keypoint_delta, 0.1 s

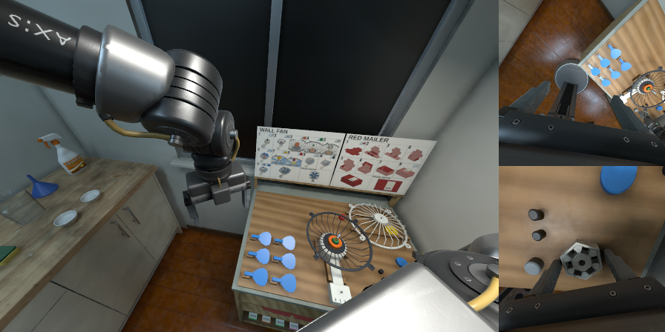R 598 760 179, 0 100 0, 99 0 13, 78. L -67 336 245, 0 100 0, 93 0 37, 110. Base. Head -22 39. Camera 1638, 0 63 78, 100 0 0

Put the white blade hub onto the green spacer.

R500500500540501505461501495 L500500500 B500500500
